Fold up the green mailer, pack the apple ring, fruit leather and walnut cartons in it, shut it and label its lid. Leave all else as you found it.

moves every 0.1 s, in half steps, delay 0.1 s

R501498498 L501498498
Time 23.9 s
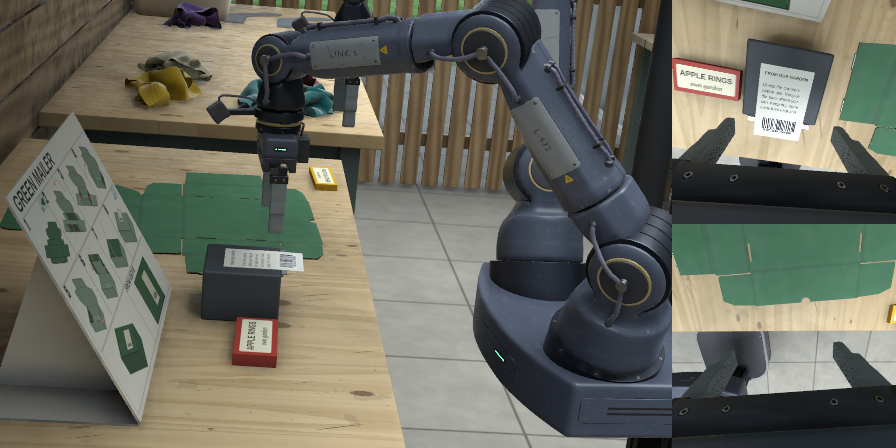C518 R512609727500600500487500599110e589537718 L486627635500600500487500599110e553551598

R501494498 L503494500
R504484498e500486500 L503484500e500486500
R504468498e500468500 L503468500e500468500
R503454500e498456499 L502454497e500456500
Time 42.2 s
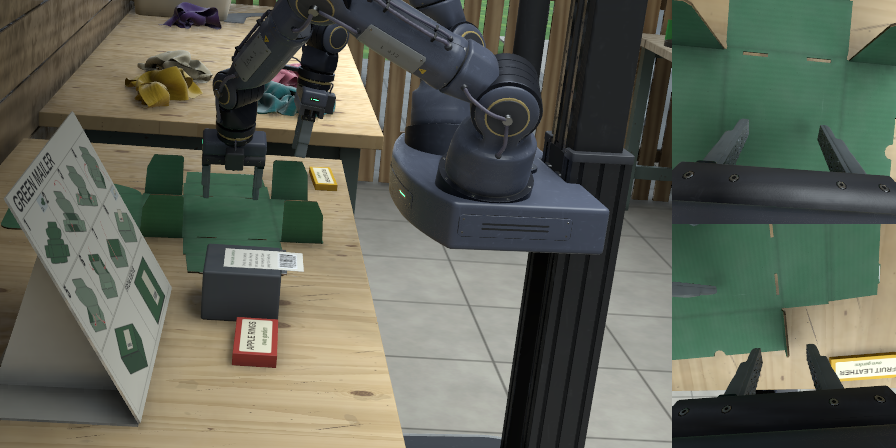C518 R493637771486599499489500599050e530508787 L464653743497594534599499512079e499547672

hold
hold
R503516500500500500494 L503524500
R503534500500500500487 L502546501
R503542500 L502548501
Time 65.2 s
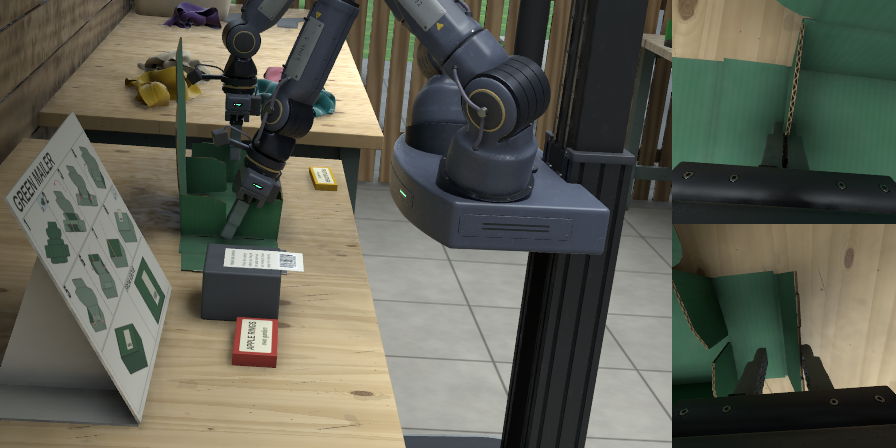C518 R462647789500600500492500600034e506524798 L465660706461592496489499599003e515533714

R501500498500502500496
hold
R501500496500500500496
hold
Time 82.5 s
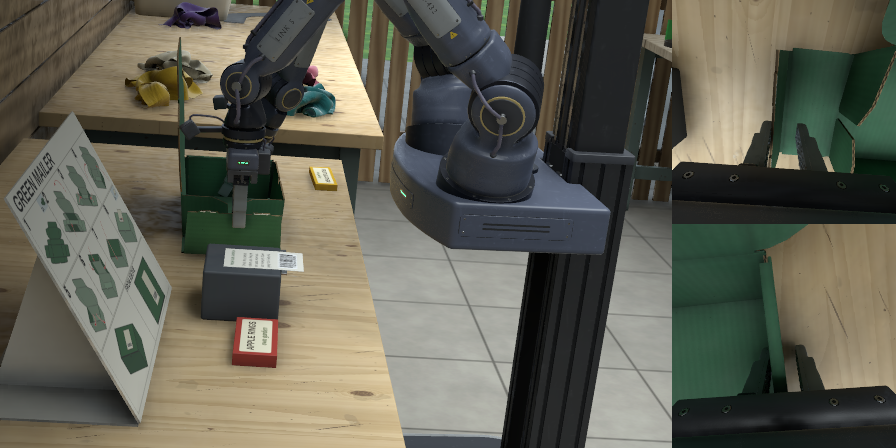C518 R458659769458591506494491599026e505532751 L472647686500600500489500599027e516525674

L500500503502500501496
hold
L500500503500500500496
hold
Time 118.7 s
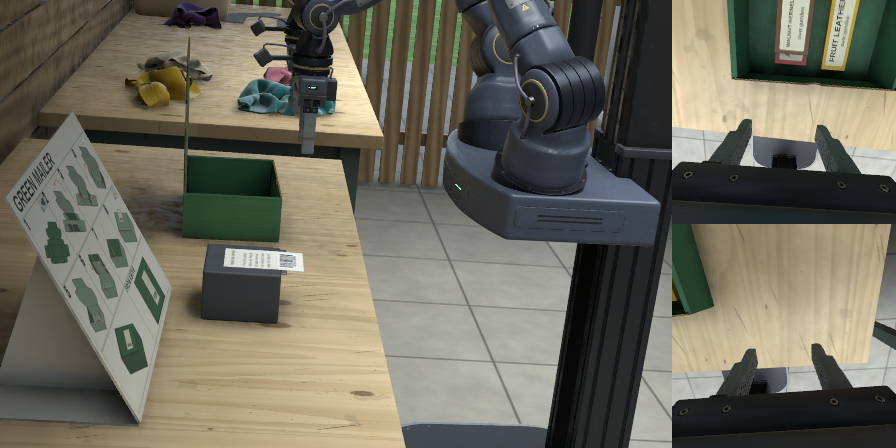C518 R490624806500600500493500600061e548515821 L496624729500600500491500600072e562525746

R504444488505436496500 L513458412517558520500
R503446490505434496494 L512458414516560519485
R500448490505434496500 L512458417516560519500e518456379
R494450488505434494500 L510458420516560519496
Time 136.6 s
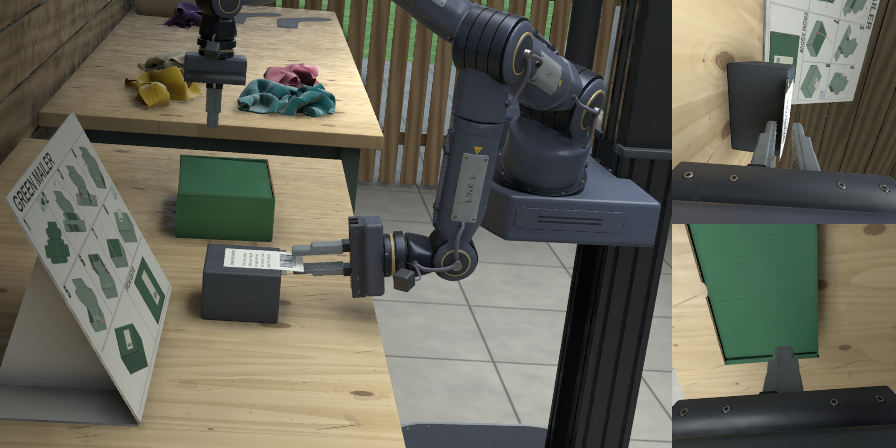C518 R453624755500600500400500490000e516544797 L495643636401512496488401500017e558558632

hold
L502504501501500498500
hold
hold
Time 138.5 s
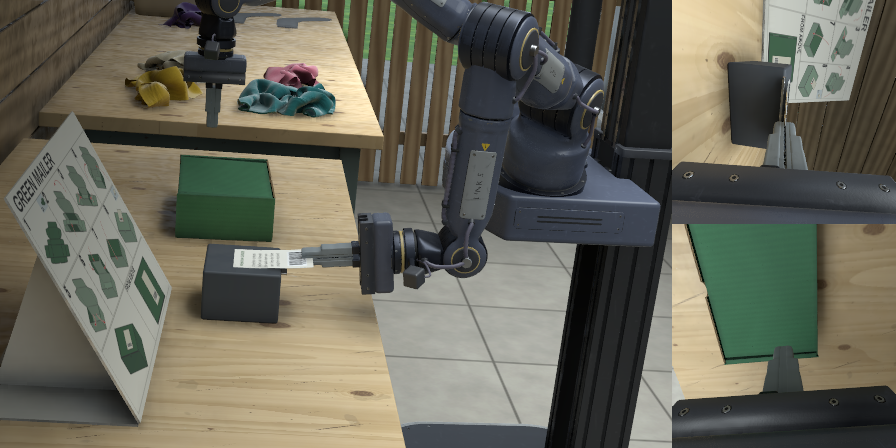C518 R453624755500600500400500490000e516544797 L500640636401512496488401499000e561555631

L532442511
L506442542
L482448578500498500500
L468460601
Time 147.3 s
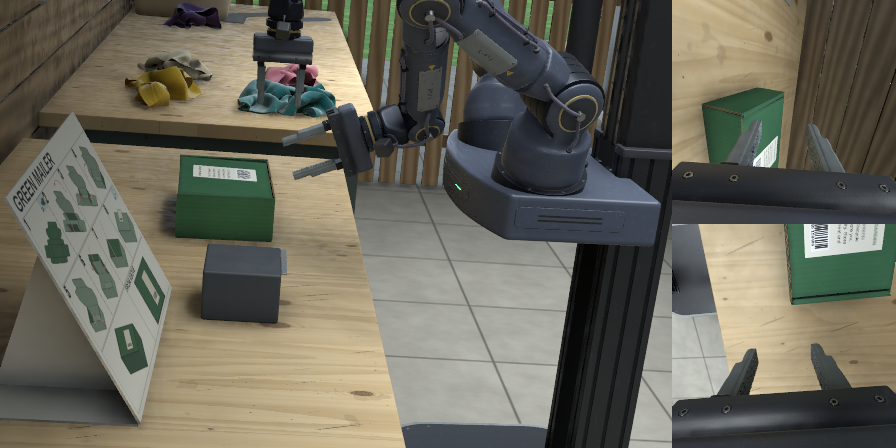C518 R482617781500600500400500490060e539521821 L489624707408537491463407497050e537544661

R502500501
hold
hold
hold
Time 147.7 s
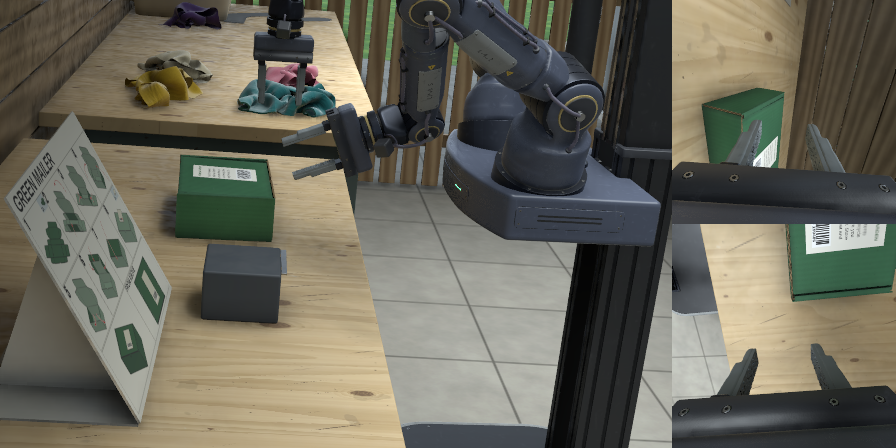C518 R483617782500600500400500490060e539521822 L489624707408537491463407497050e537544661

hold
hold
hold
hold
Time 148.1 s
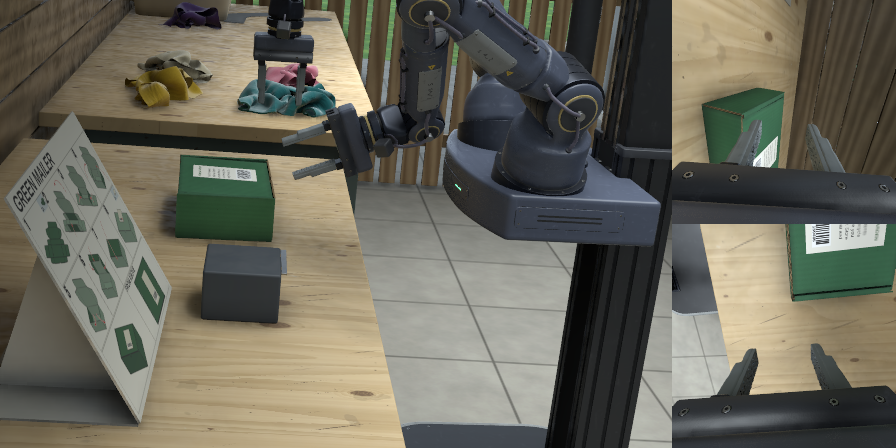C518 R482617782500600500400500490060e539521822 L489624707408537491463407497050e537544661

hold
hold
hold
hold
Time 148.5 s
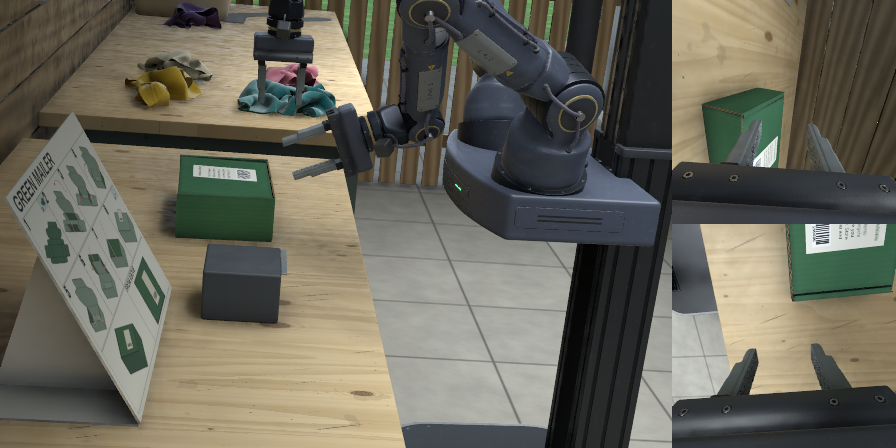C518 R482617782500600500400500490060e539521822 L489624707408537491463407497050e537544661

done
